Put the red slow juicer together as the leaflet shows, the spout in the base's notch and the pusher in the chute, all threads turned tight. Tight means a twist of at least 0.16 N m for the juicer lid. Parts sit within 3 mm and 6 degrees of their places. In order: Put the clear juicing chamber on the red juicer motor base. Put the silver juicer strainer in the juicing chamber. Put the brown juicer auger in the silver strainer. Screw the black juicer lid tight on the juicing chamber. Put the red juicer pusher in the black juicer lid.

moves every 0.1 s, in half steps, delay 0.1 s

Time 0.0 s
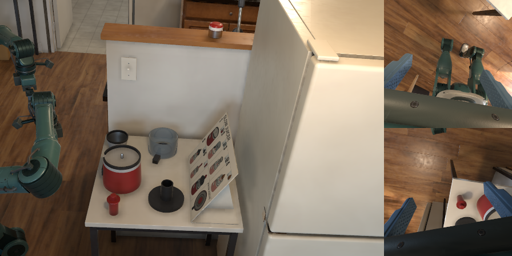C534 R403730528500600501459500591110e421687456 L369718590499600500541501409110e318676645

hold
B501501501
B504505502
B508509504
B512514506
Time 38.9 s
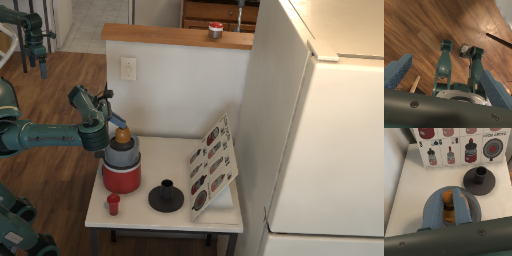C534 R454740601574564519525500403017e442698521 L357718652499600500562501421110e295676693

R497500503
Re498490499
hold
hold
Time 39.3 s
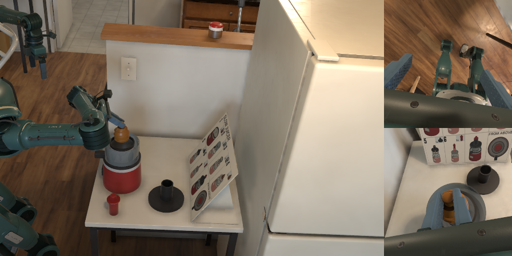C534 R453741602574564521527500404017e442697522 L358718652499600500562501421110e295676693

R500508500501500498500
R500518500
R501536498500498500500
R501552498500498500500
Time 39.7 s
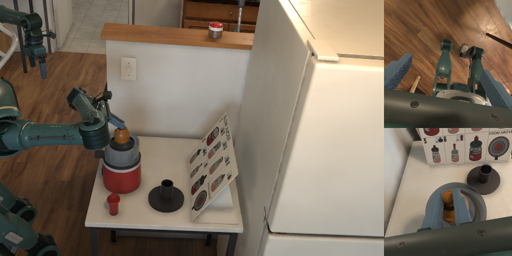C534 R453743602574564521527500404017e442698522 L357718652499600500562501421110e295676693

R501562498
R499564502
R499552502
R498538499
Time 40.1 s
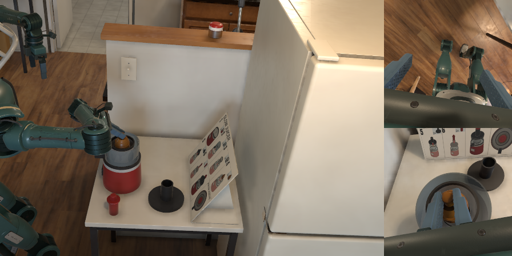C534 R453755602574564522528500404017e443705524 L358718652499600500562501421110e295676693

R498528499e502510504
R498524499e502504504
R500520500
R500516500
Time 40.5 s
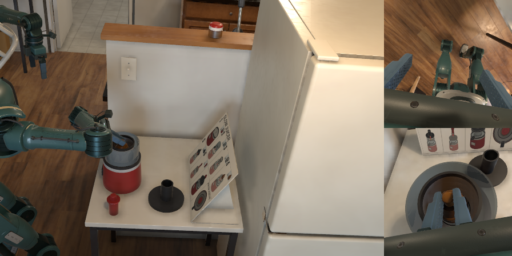C534 R453763602574564522528500404017e444707525 L357718652499600500562501421110e295676693

R500510500
hold
hold
R500504500500500500517
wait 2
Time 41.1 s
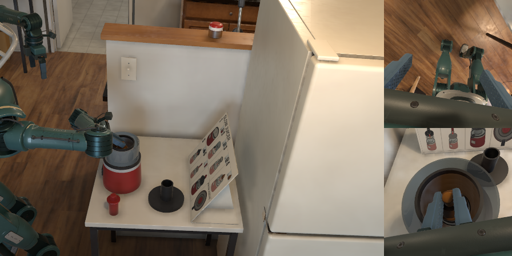C534 R453765602574563522528500404017e444708526 L357718652499600500562501421110e295676693

hold
hold
hold
hold
hold
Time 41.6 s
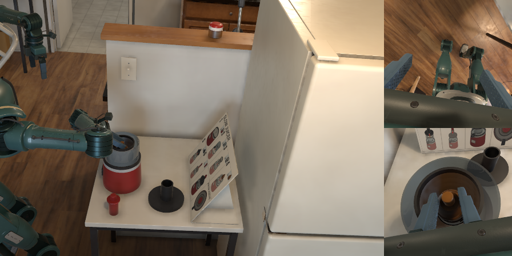C534 R453765602574564522528500404034e444709526 L357718652499600500562501421110e295676693

R500496500
R500490500
R500478500
R500460500
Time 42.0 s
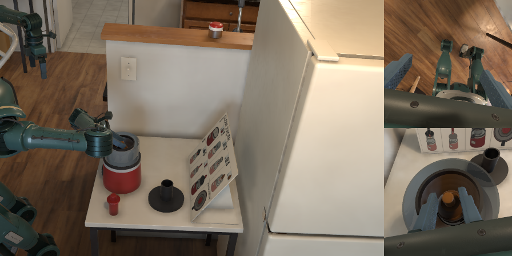C534 R453764602574563522528500404034e444708526 L357718652499600500562501421110e295676693

R504444498502498501500
R520434491499492507500
R540440483493484515540
R563468474488474524540
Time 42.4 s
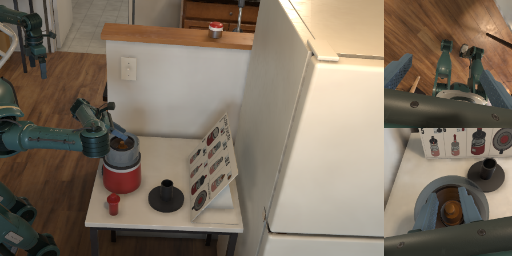C534 R456751601571566524532500405034e443704520 L357718652499600500562501421110e295676693

R582496466486466530538e471500412
R587512463485462531500e475502436
R584522460482460532500
R579538461477460531500
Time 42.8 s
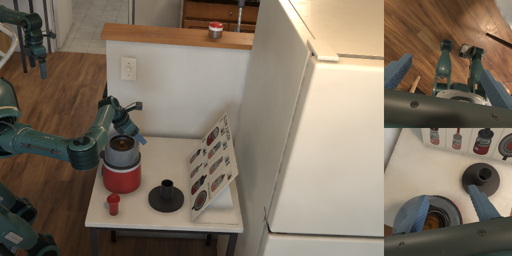C534 R473750594547582531555500416070e437702503 L357718652499600500562501421110e295676693

R572554463476458529500
R565568465473458527500
R558576467470458524500
R549582468471460520500
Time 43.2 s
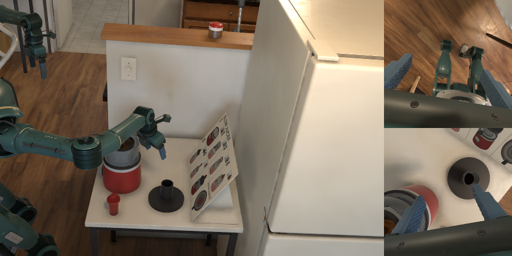C534 R489763586519595524578500437076e439705507 L357718652499600500562501421110e295676693

R545582470470464517500
R539572475474470512500
R531558481480474509500
R520540485485482506500
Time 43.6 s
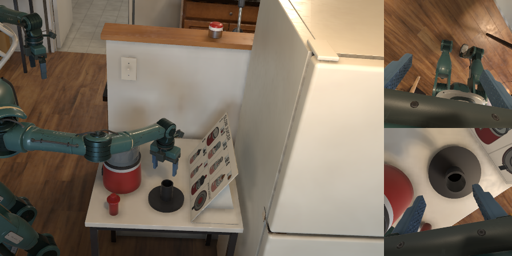C534 R498780580503600507591500459076e444711523 L358718652499600500562501421110e295676693

R512524492490490502500
R507512495
hold
hold
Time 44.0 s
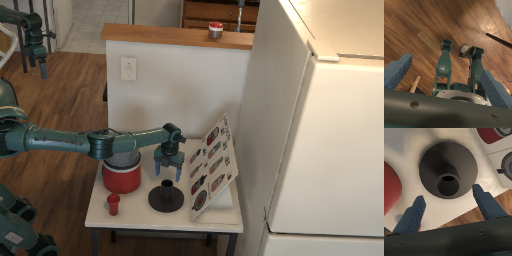C534 R500784578500600501594500465076e444714530 L357718652499600500562501421110e295676693

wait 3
R502500501
hold
R500500503
hold
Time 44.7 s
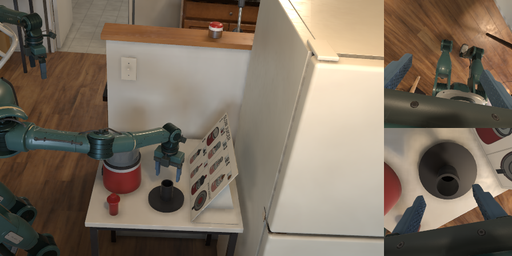C534 R501784579501600501594500465076e444714530 L357718652499600500562501421110e295676693

hold
hold
R501508498
R501518498
R500534500
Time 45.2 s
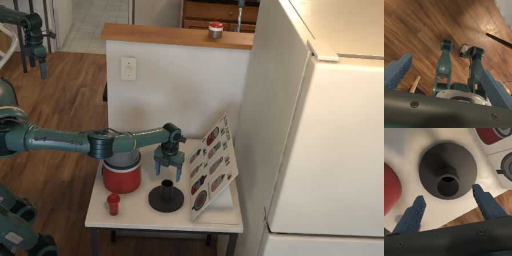C534 R501785579501600501594500465076e445714530 L357718652499600500562501421110e295676693

R500548500
R500554500498498499500
R500550500
R499536502500500500500
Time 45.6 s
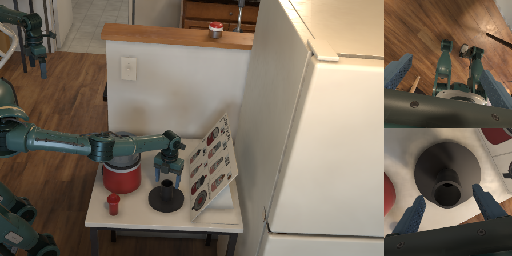C534 R501794579501600501594500465076e444719533 L357718652499600500562501421110e295676693

R500520500500500500460
R500510500500500500460
R500504500500500500460
R500502500500500500460
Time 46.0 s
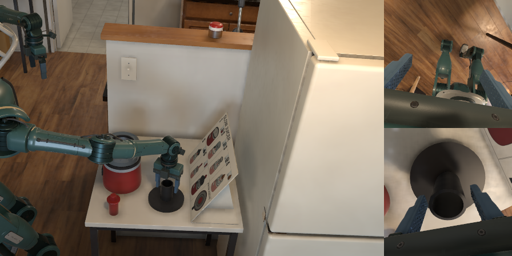C534 R501800579501600500594499465066e444722534 L357718652499600500562501421110e295676693

R500500500500500500460
R500500500500500500460
R500500500500500500490
R500500500500500500490
R500500500500500500490
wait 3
R500490500
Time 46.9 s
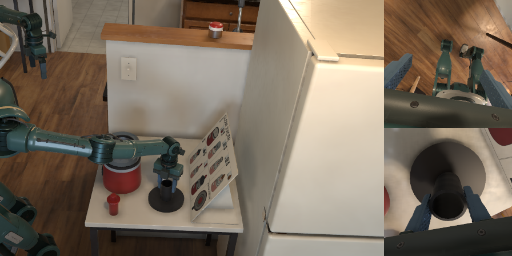C534 R501800579501600500594500466050e444722534 L357718652499600500562501421110e295676693

R500478500
R500454500
R500432500
R499412502500496500500e501450480
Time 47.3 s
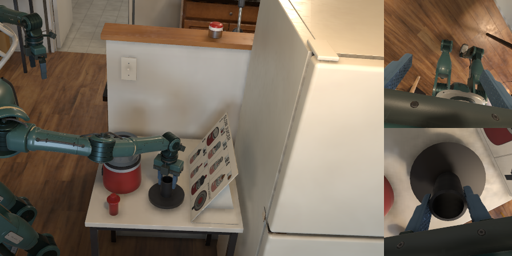C534 R501793579501600500594499466050e444719533 L358718652499600500562501421110e295676693

R496400502500492500500
R493392505500486500500
R491392505500478500500
R486394507500470500500
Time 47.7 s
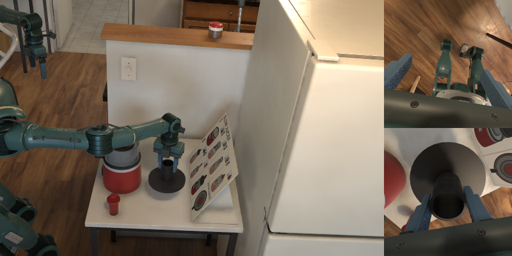C534 R500771579501600501596499474050e444709529 L358718652499600500562501421110e295676693

R482394509500464503500
R469398516500456503500
R454408524500448500500
R435428532500444500500
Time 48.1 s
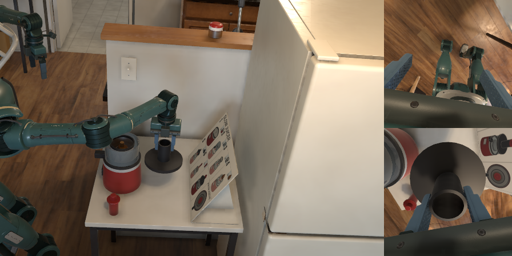C534 R494749582501600501600499504050e443700527 L358718652499600500562501421110e295676693

R419452539500444500500e491472485
R408476543500444500500
R404492545499448502500
R402504547500452503500
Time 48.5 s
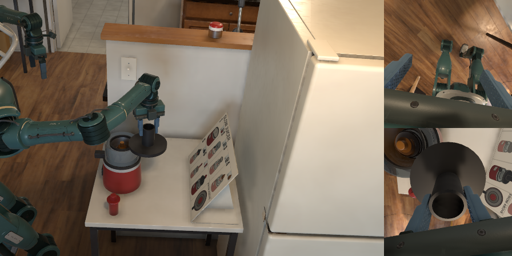C534 R476740590501600501589498545050e441694524 L357718652499600500562501421110e295676693

R406512545502456501500
R417514538500462500500
R432510532499468502500
R455506523500480503500
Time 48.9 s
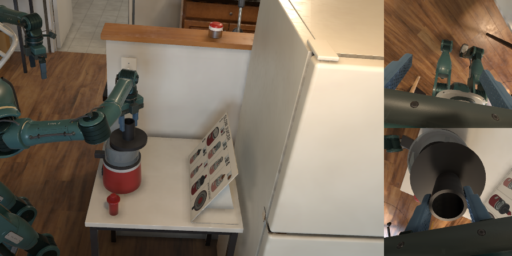C534 R457742599501600501571499570050e442694525 L357718652499600500562501421110e295676693

R473504514502488501500e499494507
R486502507
R494500501500498500500
R500500500
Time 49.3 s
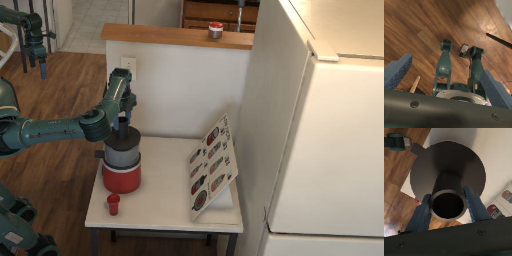C534 R451742602501600501565499576050e442693527 L357718652499600500562501421110e295676693

hold
R500500500
R500506500
R500514500
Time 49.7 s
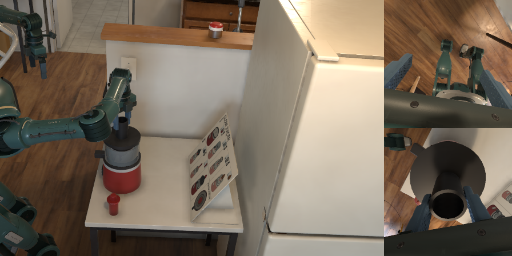C534 R451743602501600501565499576050e442693527 L357718652499600500562501421110e295676693

R500520500
R500522500
R501522498
R501516498
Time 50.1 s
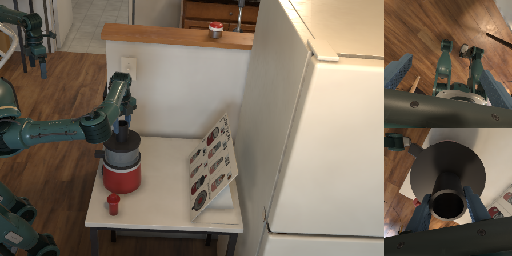C534 R451747602500600501565499576050e442695527 L357718652499600500562501421110e295676693

R500508500
hold
hold
R500508500500528500500
R500508500500558500500
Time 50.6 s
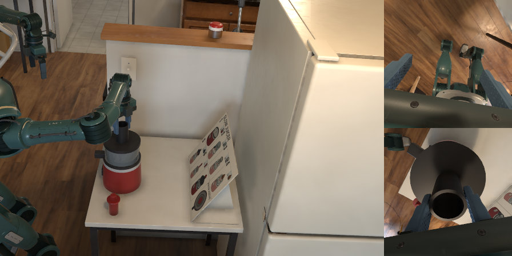C534 R451748602501600501565499576050e442695527 L357718652499600500562501421110e295676693

R500508500500580500500
R500508500500594500500e497490500
R500508500500600500500e497488500
R500508500500602500500e499494502
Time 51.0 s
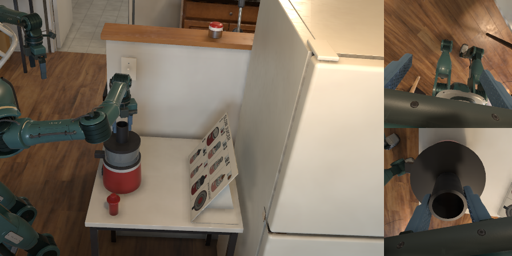C534 R451748602501600501595499530050e442694527 L357718652499600500562501421110e295676693

R500506500500602500500e497490500
R500506500500602500500
R500506500500602500500
R500506500500602500500
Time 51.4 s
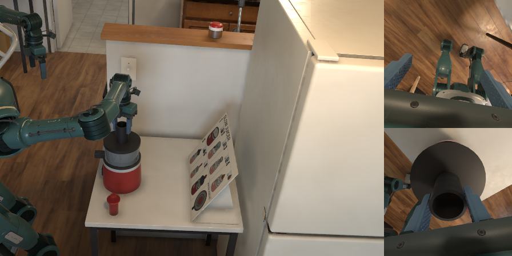C534 R451748602500600501590500456050e441692527 L357718652499600500562501421110e295676693

R500504500500602500500
R500504500500602500500
R500504500500602500500e496486502
R500504500500602500500
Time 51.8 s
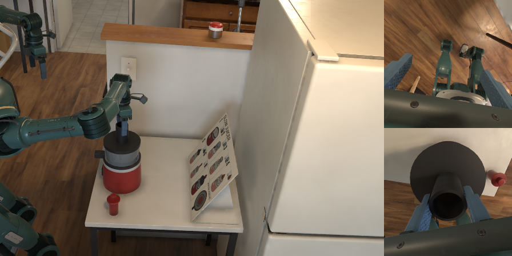C534 R451748602500600501533500406050e441691527 L357718652499600500562501421110e295676693

R500502500501604498500
R500502500501600498500
R500502500500586500500
R500502500500570500500
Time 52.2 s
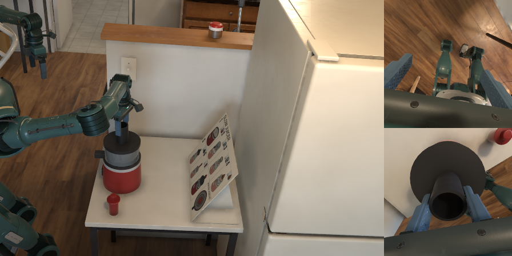C534 R451749602500600501459501409050e440688527 L357718652499600500562501421110e295676693

R500500500500556500500e496488502
R502500501500546500500
R502500501500538500500
R502500501500530500500
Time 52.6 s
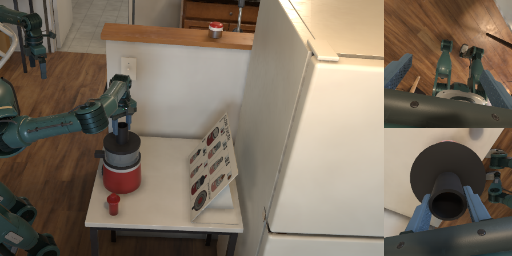C534 R451749602500600501425501434049e440687528 L357718652499600500562501421110e295676693

hold
R502500501500510500500
hold
hold
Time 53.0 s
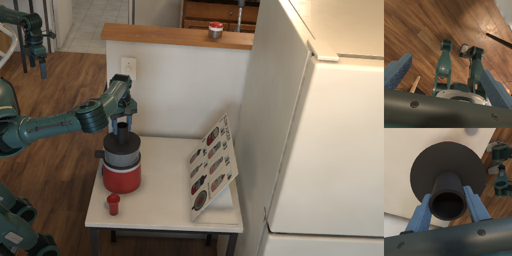C534 R451749602500600501418501443049e440686528 L357718652499600500562501421110e295676693

R502502501500506500523
hold
hold
hold
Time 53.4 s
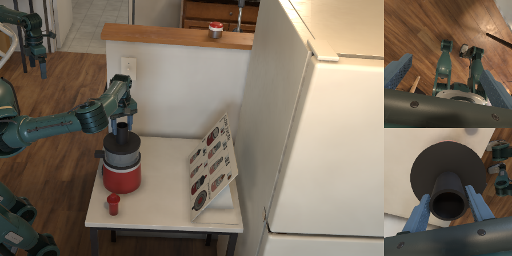C534 R452749602500600501417501444060e440686528 L357718652499600500562501421110e295676693

hold
hold
R500494500
R500484500
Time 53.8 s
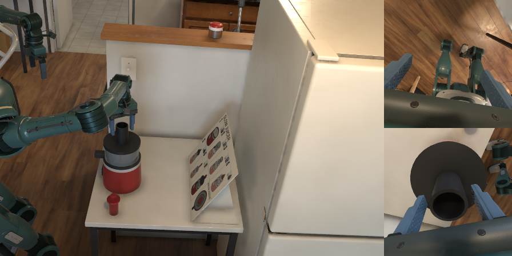C534 R452749602500600501416501445072e440686528 L357718652499600500562501421110e295676693

R500466500
R500444500
R499430489
R499426466500498500500
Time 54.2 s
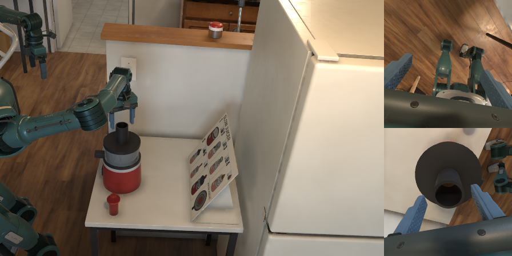C534 R451740601500600501417501445072e439684527 L357718652499600500562501421110e295676693

R500448438500498500478
R497488412500496500500
R496530407500496500500
R496562414500496500500e488540417
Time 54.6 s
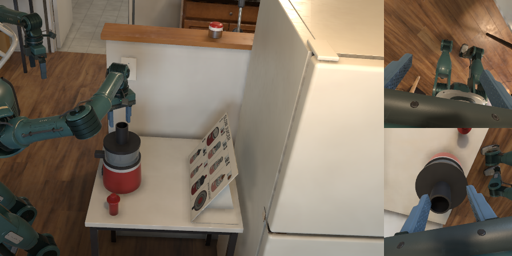C534 R451732587501600501418501443054e436683515 L357718652499600500562500421110e295676693

R497580428499494502500
R497590438
R497596443500496500500
R498596449498496499500
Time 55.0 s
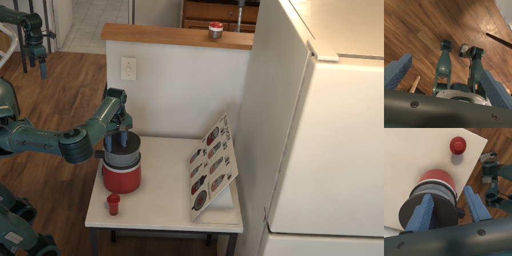C534 R450750571500600501420501440050e433693499 L357718652499600500562500421110e295676693

R498596452500496500500
R497596453500496500500
R497590456500496500500
R498576462500496500500e484538472
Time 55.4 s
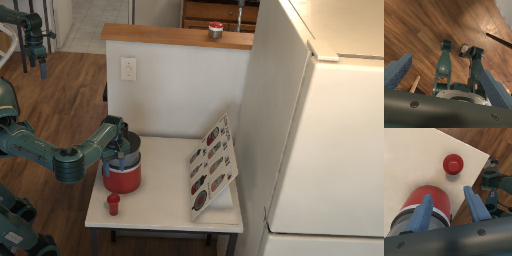C534 R450772561501600501422501438050e430704490 L357718652499600500562501421110e295676693

R500556472e488528483
R500536482500498500500e493518489
R500518490e495510493
Re498502499
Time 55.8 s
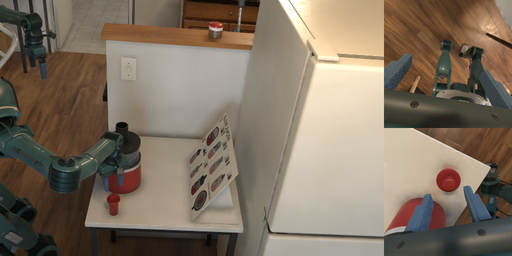C534 R450783555500600501423501436050e427710485 L357718652499600500562501421110e295676693

hold
hold
hold
R500510500
R500524500
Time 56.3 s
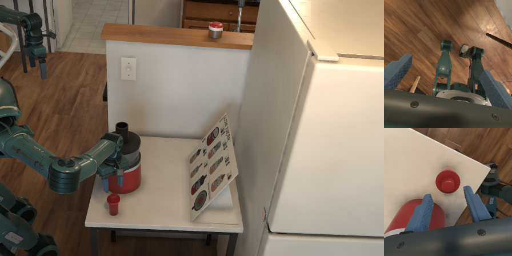C534 R450783555500600501423501436050e427710485 L357718652499600500562501421110e295676693

R500542500
R499552502
R499544502
R500530500500500500460
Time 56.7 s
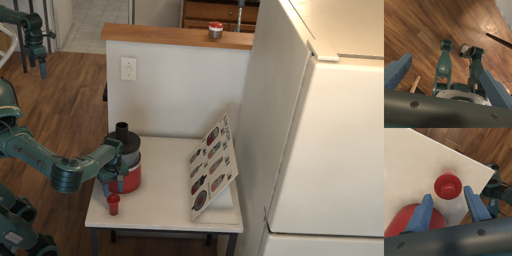C534 R450791555500600501423501436050e429711487 L357718652499600500562501421110e295676693

R500514500500500500460
R500506500500500500460
R500502500501500498460
R500500500
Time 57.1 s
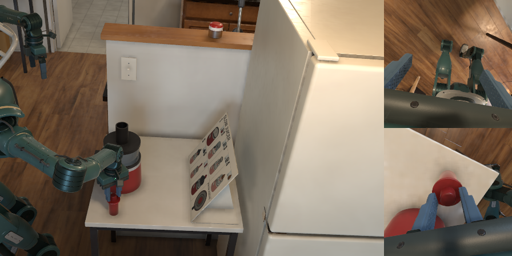C534 R450795555500600501423501436031e430712488 L357718652499600500562501421110e295676693

R500500500500500500500
hold
hold
hold
R500488500
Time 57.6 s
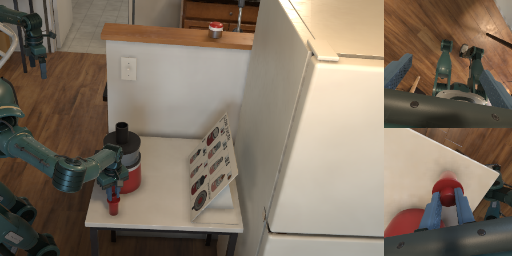C534 R450795555501600501423501436022e430712488 L357718652499600500562501421110e295676693

R500476500
R500454500
R502434501
R501412506
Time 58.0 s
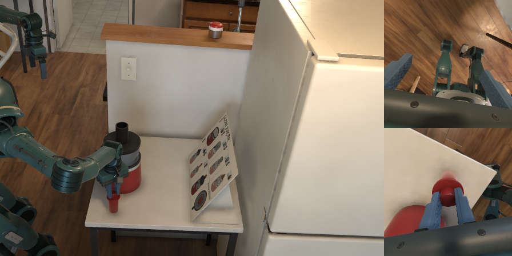C534 R450790555501600501423501436022e428711487 L357718652499600500562501421110e295676693

R501400508
R500394513
R500394518
R501396527
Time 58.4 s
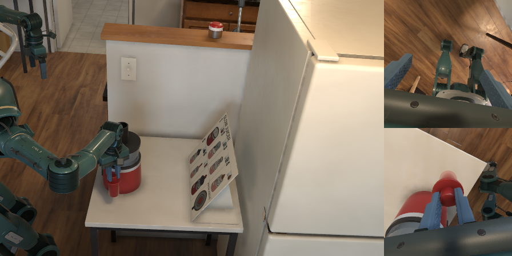C534 R450769557501600501423502436022e427709485 L357718652499600500562501421110e295676693

R502396533
R502396535
R502398538e520452545
R501400542e518446548
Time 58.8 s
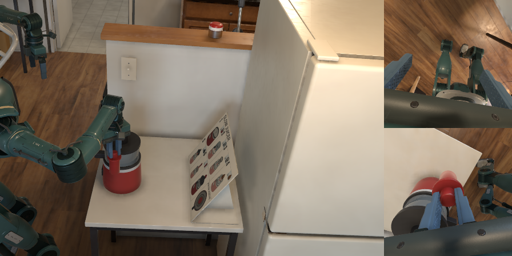C534 R450746563501600501423501436022e431702491 L357718652499600500562501421110e295676693

R502402548
R503412559
R503424572
R503444588
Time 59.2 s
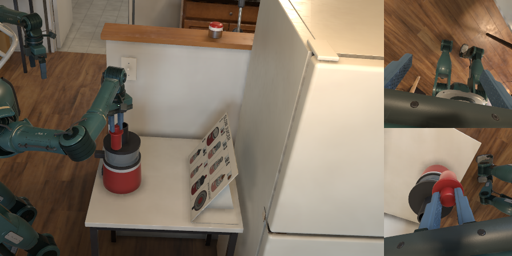C534 R450725574501600501423501436022e435691503 L357718652499600500562501421110e295676693

R503466598
R505488589
R502502574
R502508551
